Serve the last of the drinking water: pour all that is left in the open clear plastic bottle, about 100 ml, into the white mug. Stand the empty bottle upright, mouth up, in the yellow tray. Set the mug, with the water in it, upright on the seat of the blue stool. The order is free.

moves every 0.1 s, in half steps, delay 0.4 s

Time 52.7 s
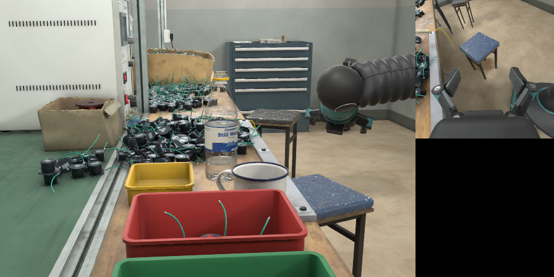C514 R573553495526546585593511466096e654522455

hold
R495498497500496500500
R487496492500490500500
R476494485502480498500
R466492477504470497500
R459490472504464497500
R455488472502462498500
R455490472502462498500
R457490472504462497500
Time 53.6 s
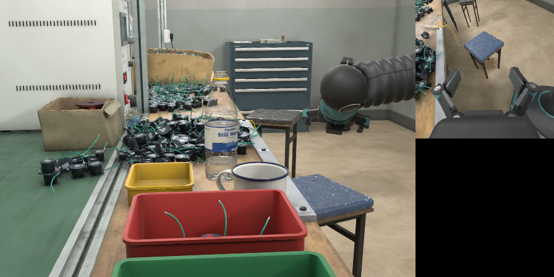C514 R569552493517545588597510476096e655522454

R457490472504462497500
R455488470504462497500
R455488470504462497500
R457490470504462499500
R457490470504462499500
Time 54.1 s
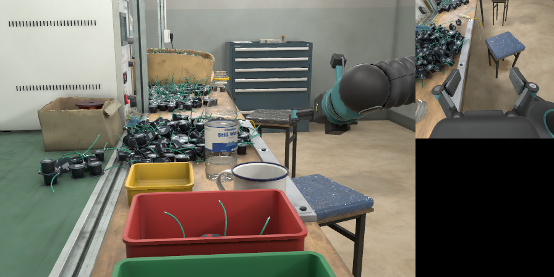C514 R557549485487542590599508510096e658522454

R457488470504462499500
R457488470504462499500
R457490470504462499500
R457490470502462502500
R457488470502462502500
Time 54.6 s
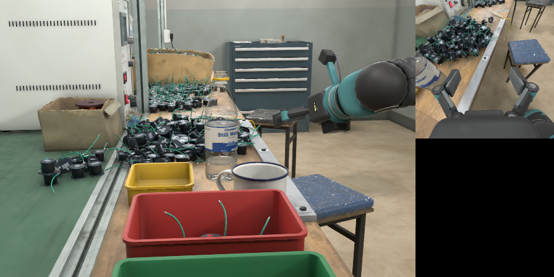C514 R545547477459540582590505543096e662522455

R457488470504462501500
R455490470504462501500
R457490470504462501500
R457490470504462501500
R464490473502468502500
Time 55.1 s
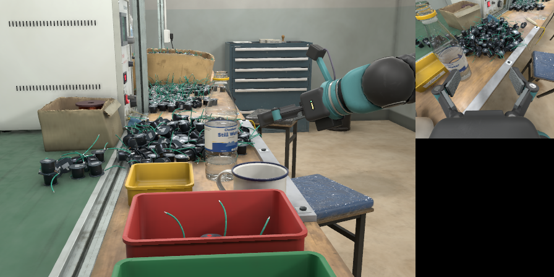C514 R534543469433537565570503571096e666522456

R473492482500476500500
R484496490500484500500
R495498497
R500500500
hold
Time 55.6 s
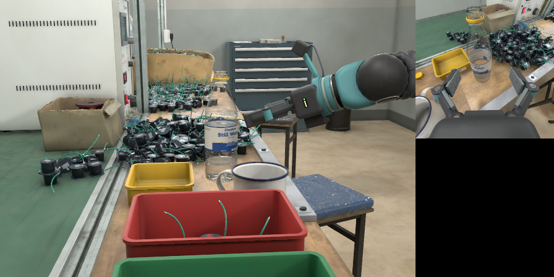C514 R523541461416535542545500589096e666522456

hold
R494502503
R485506508
R470512515
R455516521
R447520524
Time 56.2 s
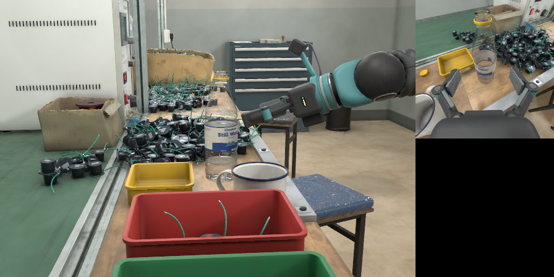C514 R522541460414535538541500591096e667522456

R445522524
R453518521
R466512515
R481506509
hold
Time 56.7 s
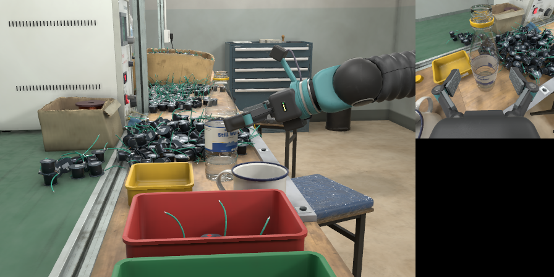C514 R513544464414535538541500591096e658522455

hold
R502500500500500502462
R500500500
hold
hold
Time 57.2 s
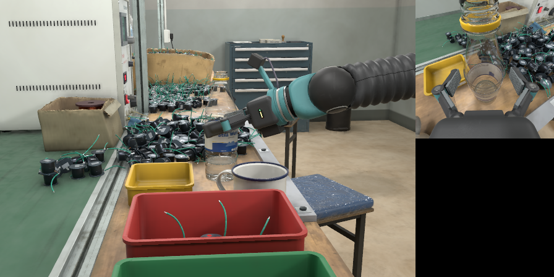C514 R505547468414535538541500591096e651523454

hold
hold
hold
hold
R500488500500500500496
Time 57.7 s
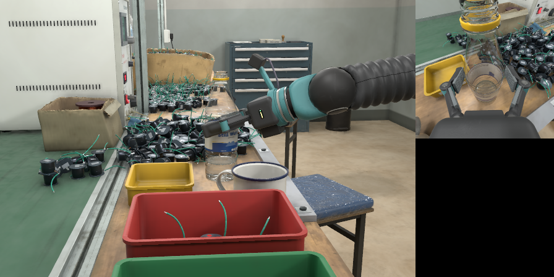C514 R505547468414534538541500591073e651523454

R502474498
R504454483494500501500
R505440465488500504500
R507434440481498509500
R508438420475496512500
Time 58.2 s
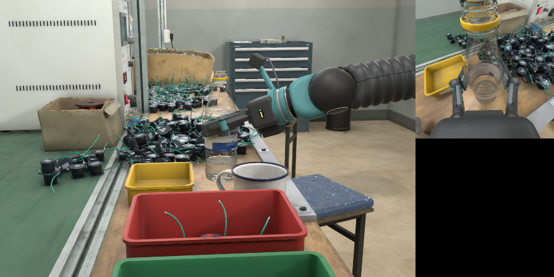C514 R505546468414534538541500591061e651523454

R509442412471496510500
R509446410469496511500
R508454406467496511500
R509464402467496509500
R511476399467496507500
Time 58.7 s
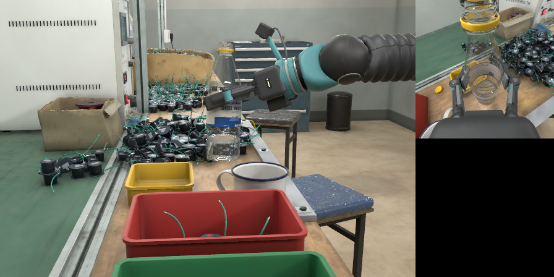C514 R506532456412534533539514591061e652522453

R511486397465494507500
R511500395465494507500
R511510395464496505500
R511518397464496503500
R511520399464496503500
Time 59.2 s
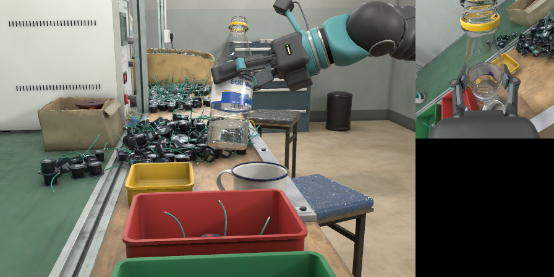C514 R508521433409534521535541584061e651523450

R510522407466496503500
R508522418470496500500
R506514443480496499500
R505508465488496500500
R502504484494498501500
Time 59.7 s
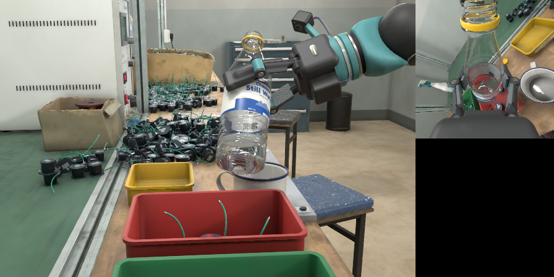C514 R512523402406534505529570565061e648523446

hold
hold
hold
hold
hold
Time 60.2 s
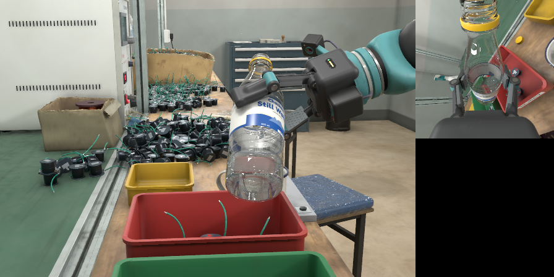C514 R513527388406534497527580553061e647524443

R500502502492502499500
R498508502484506498500
R494516503474510500500
R492524503467512499500
R492526503465512499500
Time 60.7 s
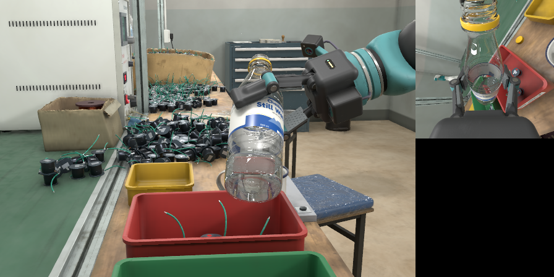C514 R513527388406534497527580553061e647524443

R492526503464512499500
R490526503464512499500
R491526505467512499500
R493526505471512498500
R493522505473510498500
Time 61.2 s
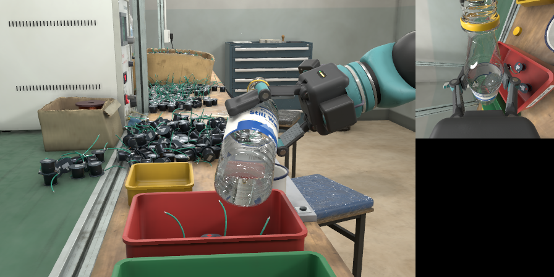C514 R512532389406534497532590530061e646524443

R493518505476508500500
R495514507478508499500
R497508507480508499500
R497504505482506499500
R495498505482506501500
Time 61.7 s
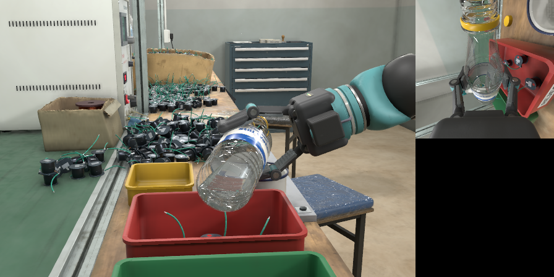C514 R509539390406534497534594499061e645524443

R495494507482506501500
R495492509482506499500
R495490509482508499500
R495490509482508499500
R495488509482506501500
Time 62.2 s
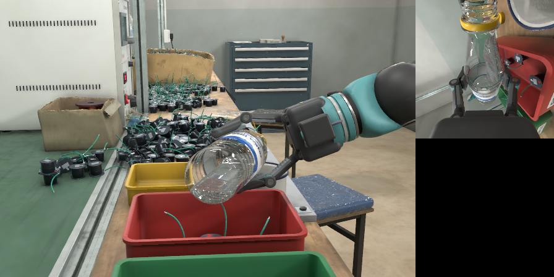C514 R508541391406534497534592479061e645524443

R496488511482506501500
R498488510482508499500
R498488510482508499500
R496488511482506499500
R496488513480506501500
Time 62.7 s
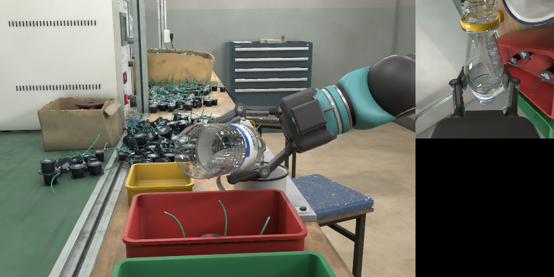C514 R506539394406534497533586462061e644524444

R496486515480508501500
R496486515478508499500
R496486517475510498500
R496488517478508499500
R496490513484506500500
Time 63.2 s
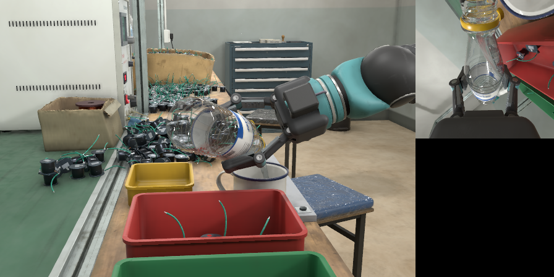C514 R505536397406534497530578445061e644524444

R499494506490504500500
R500498502
hold
hold
hold
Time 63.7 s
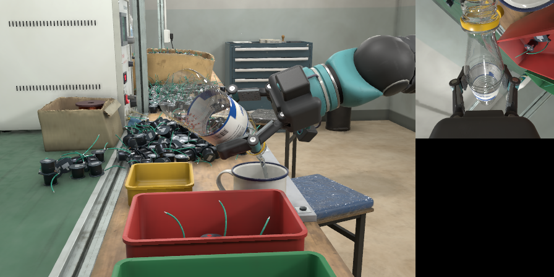C514 R504532401406534497526565429061e644524445

hold
hold
R500498500514494500500
R500498500529490502500
R500500502545484501500
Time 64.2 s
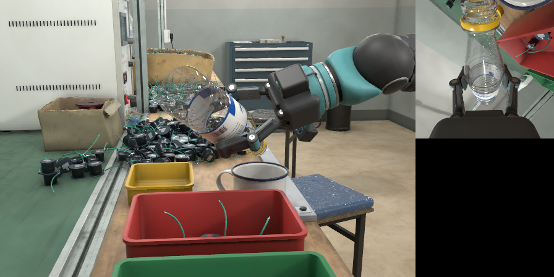C514 R504532401406534497526564427061e644524445

R500500500559478501500
R500498500571474503500
R500500500577472503500
R502500500577472503500
R500500502569474502500
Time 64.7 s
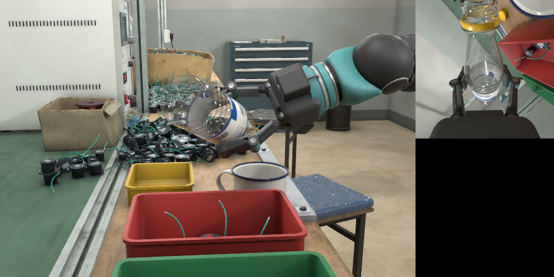C514 R504532401406534497530577443061e644524445

R500500500559478501500
R499496504551482502500
R489482520543488502500
R478468540538494500500
R471464549536498501500
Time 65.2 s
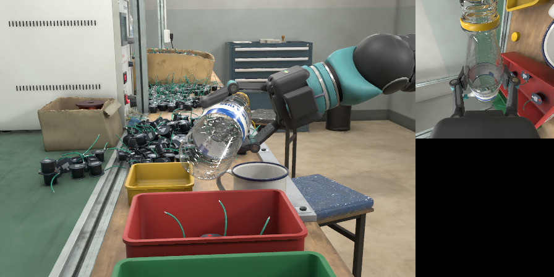C514 R504532401406534497534593511061e644524445

R469466551536498501500
R469470551536498499500
R471474551536498499500
R471482549536498499500
R471486551536498497500
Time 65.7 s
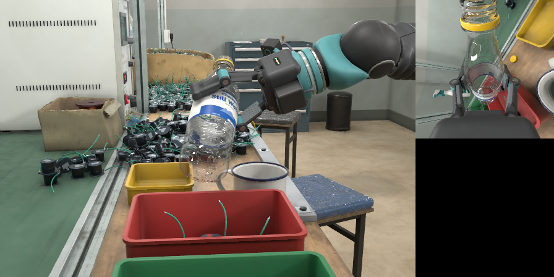C514 R500527408406534501530581551061e641525445

R469492551536498497500
R471498549536496497500
R471508549536498495500
R471514551536498495500
R471520551537498492500
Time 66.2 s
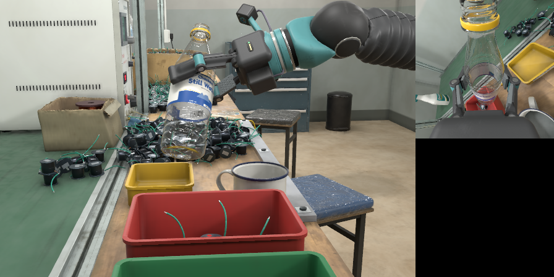C514 R492521421407535511530559575061e634527445

R471526549537498492500
R471532549535498493500
R473536549533496493500
R477554538525498492500
R485568524518500495500
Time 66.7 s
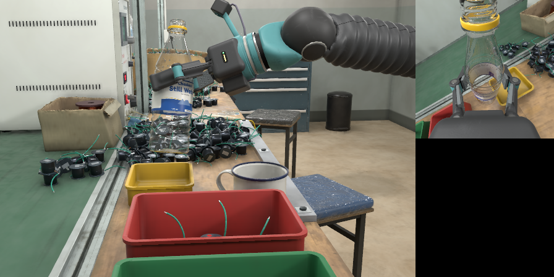C514 R484523434408534520530528591061e627529446

R494568513510500499500
R499558506
R500540500
R502526500500500498535
R502512500
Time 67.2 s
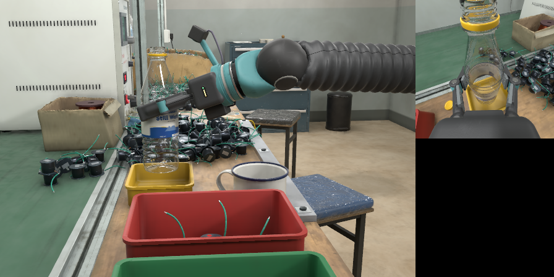C514 R477536445410534527529502596061e623530447

hold
hold
hold
hold
hold
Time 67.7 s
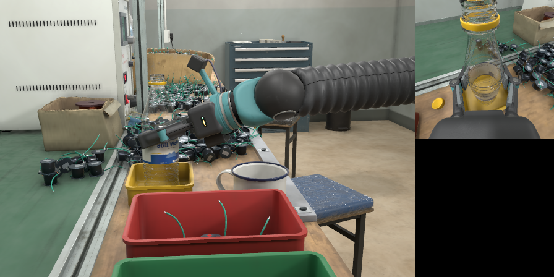C514 R477546446410534527529500596061e624530448

hold
hold
hold
hold
R510494497
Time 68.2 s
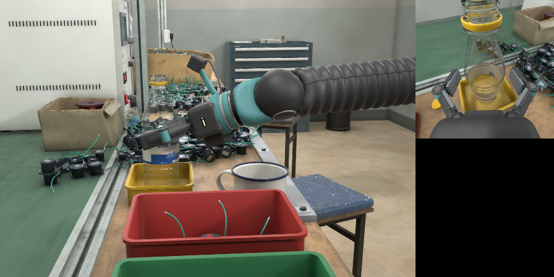C514 R477546446410534527529500596096e624530448

R523488492499500496500
R543476488497500492500
R560472483496502488500
R571470473493506483500
R572480465492512477500
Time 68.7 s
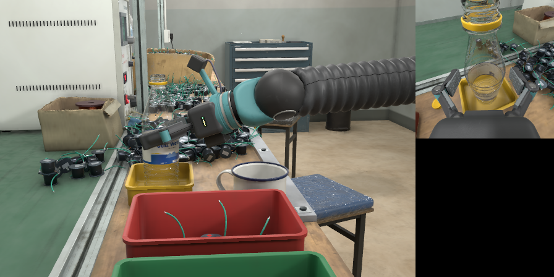C514 R477546445410534527529500596096e625530448

R561494464490518473500
R552504466488522473500
R541510465488526473500
R541510465488526473500
R539514466486526474500
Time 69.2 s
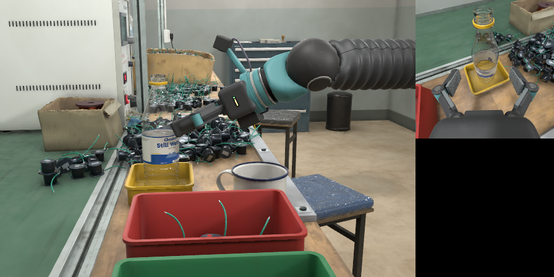C514 R493540440416546529533500594096e634527447

R539512466484526476500
R539514464484524476500
R539514466485524478500
R539512464483526478500
R539512464483526478500
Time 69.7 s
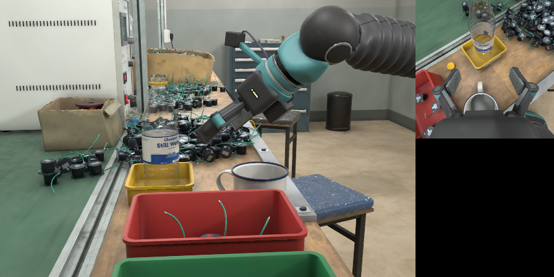C514 R505541431437568539553501585096e628529442

R539514466481526479500
R537512466481524481500
R530510473483520484500
R521508481488514490500
hold
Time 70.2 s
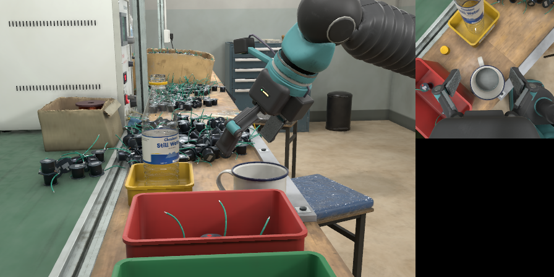C514 R515544422458582539569501573096e620534435

R502502498
R500500500
hold
R500502500
R498508502
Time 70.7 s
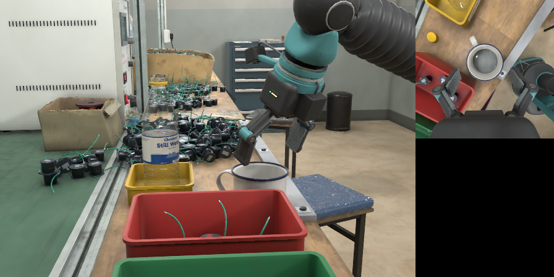C514 R523547415476591532580500560096e615537432

R495516507
R492530513
R490542516
R490546516498500500500
R488544516
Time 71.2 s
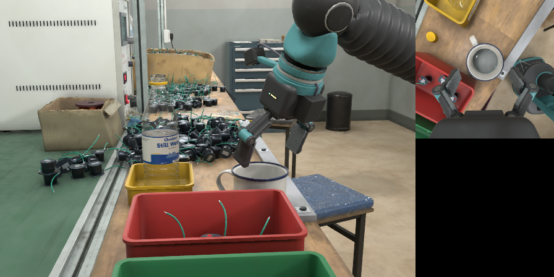C514 R523547415476591532580500560096e615537433

R492534513
R495522507
R498510502
hold
hold
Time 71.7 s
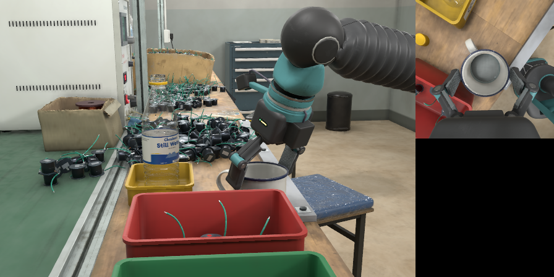C514 R520557418476592532580500560096e618534436

R500498500500500500474
hold
hold
hold
hold
